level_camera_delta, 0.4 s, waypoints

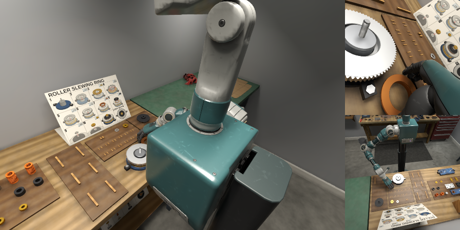R -57 736 769, -1 100 0, -100 -1 1, 96, tips 15 -11 123, 21 104 125, 4 104 125, -12 105 122, -28 103 103. Base. Camera 757, 6 57 82, 99 -11 0

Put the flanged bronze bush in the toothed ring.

R500500500500500500476t500510501i500495501m500490500r500491500l500494503 B500500500
